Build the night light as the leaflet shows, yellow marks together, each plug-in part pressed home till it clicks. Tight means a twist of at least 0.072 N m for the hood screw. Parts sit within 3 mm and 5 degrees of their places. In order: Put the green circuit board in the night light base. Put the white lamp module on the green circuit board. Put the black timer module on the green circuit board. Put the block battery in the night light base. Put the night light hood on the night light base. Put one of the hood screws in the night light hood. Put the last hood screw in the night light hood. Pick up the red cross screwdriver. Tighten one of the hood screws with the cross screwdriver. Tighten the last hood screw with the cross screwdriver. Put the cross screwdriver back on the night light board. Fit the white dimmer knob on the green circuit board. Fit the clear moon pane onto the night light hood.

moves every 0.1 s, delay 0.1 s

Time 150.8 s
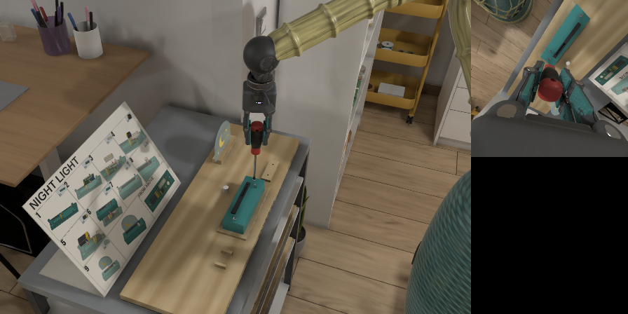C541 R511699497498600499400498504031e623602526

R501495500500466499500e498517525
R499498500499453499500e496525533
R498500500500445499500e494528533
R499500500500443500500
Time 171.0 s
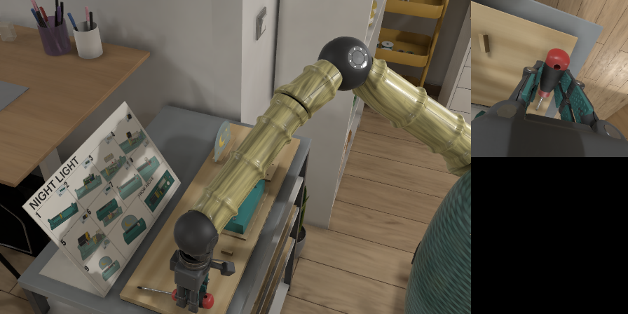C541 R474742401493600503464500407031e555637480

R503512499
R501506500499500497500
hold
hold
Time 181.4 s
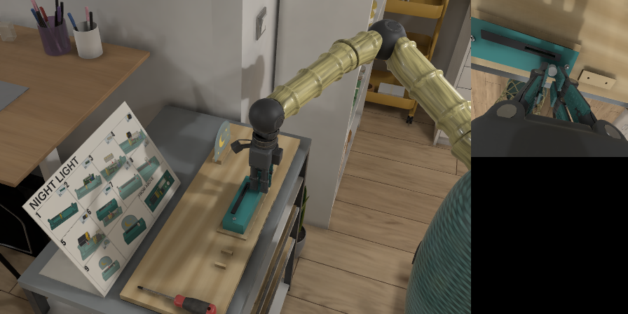C541 R515736488499600500535500594015e605668569

R500499500
R500496500
hold
R500497499
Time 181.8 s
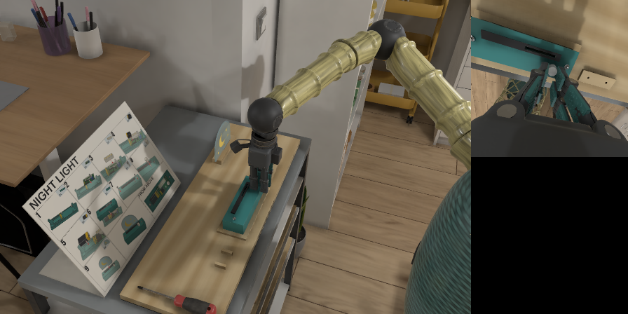C541 R515735489500600500535500594015e605667569

R500498499
hold
hold
hold
R500501500
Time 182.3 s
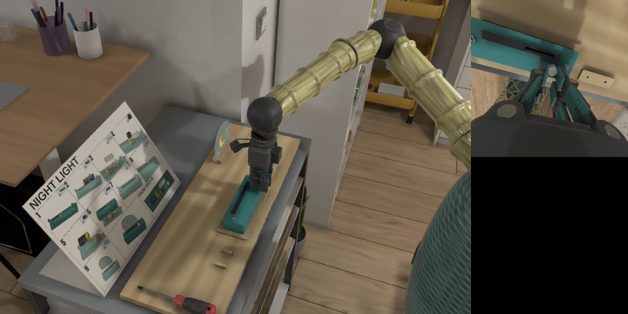C541 R515735488500600500535500594015e604667569

R500504500500500500510
R500503499500500500509
hold
hold
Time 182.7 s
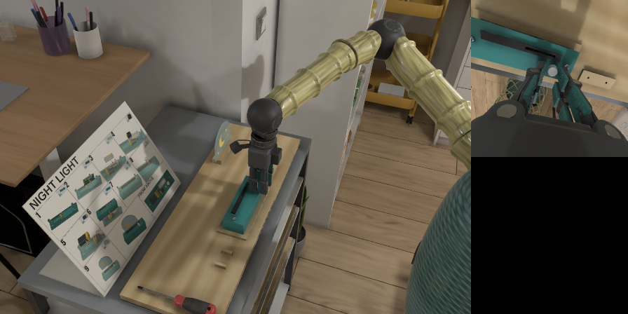C541 R515736488500600500535500594024e604667569

hold
hold
R500489500e502499501
R500476501500501500500e504493500
R497464507500506500500e507484498
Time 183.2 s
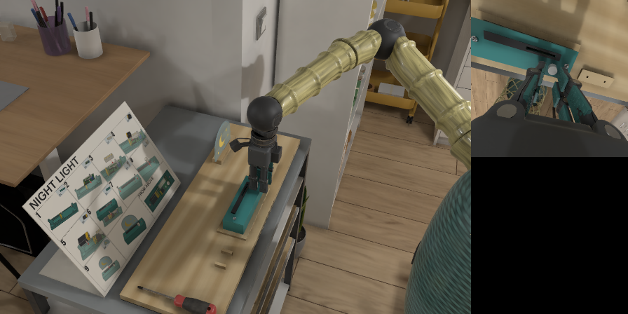C541 R515733489500600500535500594024e604667569

R492459514500513500500e509480497
R486464524500522500500e508483497
R481474533500531500500e507487498
R478486540500536500500e506491499
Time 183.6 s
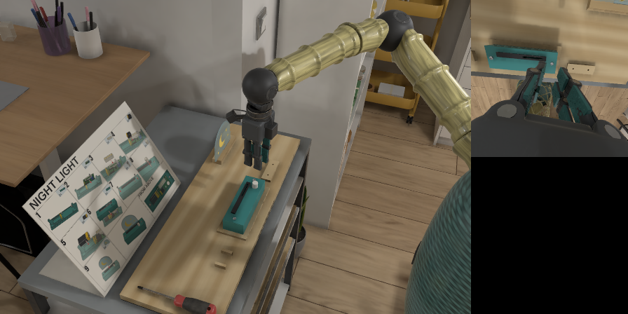C541 R510717497500600500557500582024e608660568

R477494543500539500503e504494499
R476499543500540500500e501497499
R476500544500540501500e499498499
R475500544501540501500e497496497
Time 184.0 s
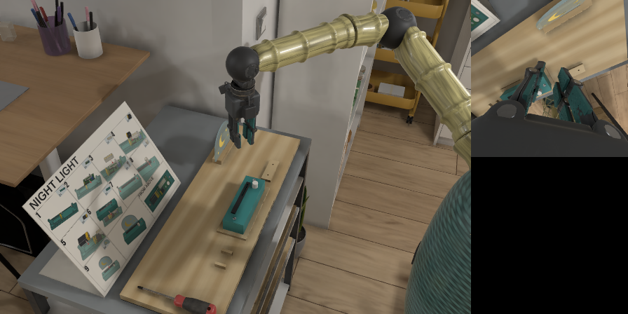C541 R500714515500600499593500536027e609657567

R476500543501539500500e494497496
R478501539501536500500e493498495
R481503533501531501500e493499496
R487504523501521501500e496501498
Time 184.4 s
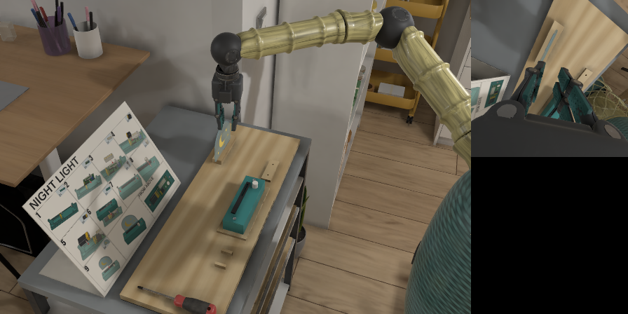C541 R490715533501600499598499481027e607656566

R493504513501512501500
R497503505501505500500
hold
hold
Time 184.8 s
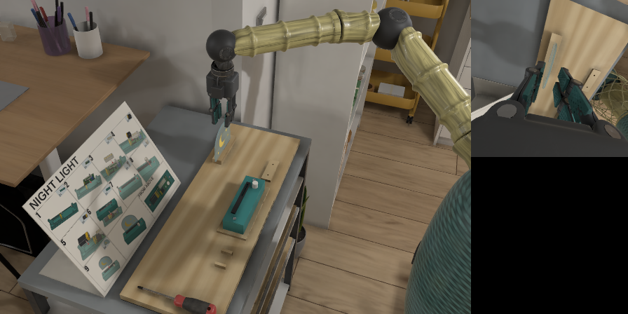C541 R487716538500600500594500465027e605657565

R500500499
hold
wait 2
R499508498500501500500
R498517498500501500496
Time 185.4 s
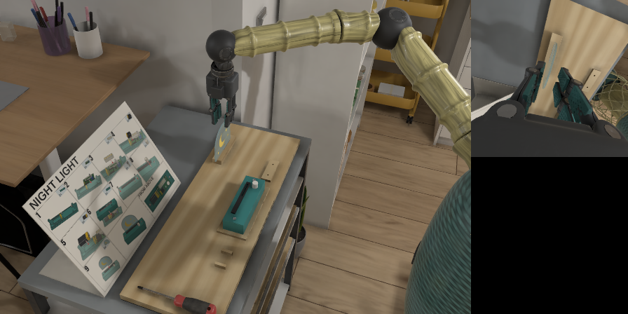C541 R487716538500600500594500466027e605657565

R498525499
R499528499500500500496e498512504
R500529500e498515505
R500528500e499514505
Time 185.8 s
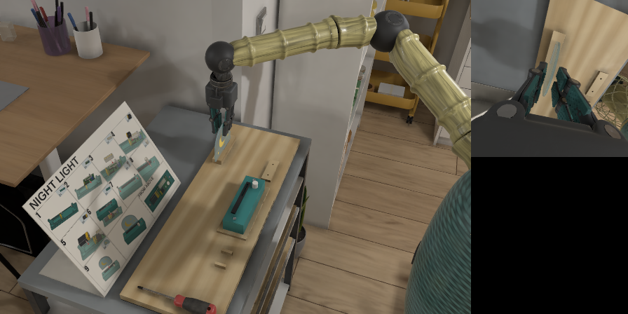C541 R487726537500600500594500465019e604660566

R500522499
R500515499
R500507499
hold
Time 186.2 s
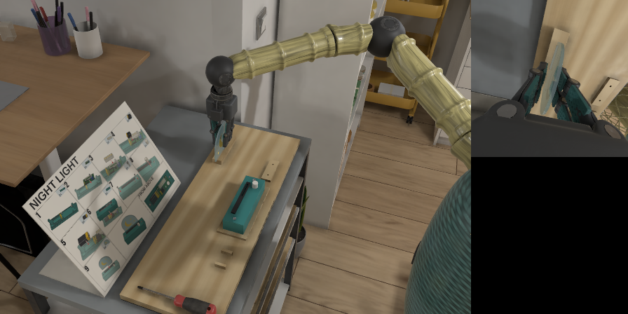C541 R487736538500600500594500465019e603664567

hold
R500499500500500500481
hold
hold
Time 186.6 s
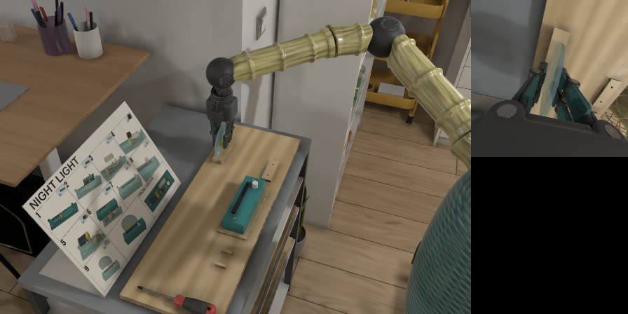C541 R487736538500600500594500465019e603665567

hold
hold
hold
R500487499
R500474498e503489497
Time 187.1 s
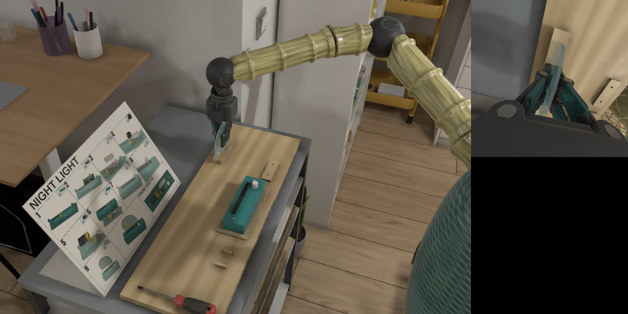C541 R487736538500600500594500465003e603665567

R502464489e503486496
R505463479e503483494
R508471466500500500500e502482493
R511482455e498485492
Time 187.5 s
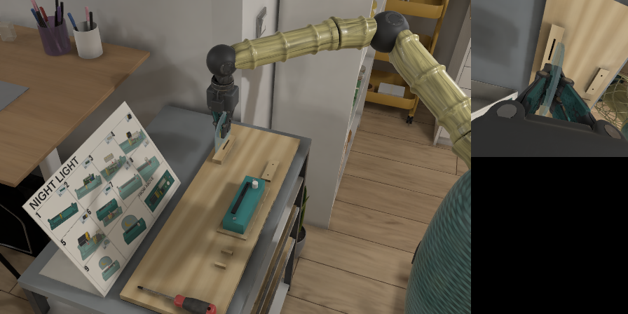C541 R488723533500600500594500465003e604658565

R512492450e497488492
R512497449e495490492
R512500449e492491491
R512500449e491490490
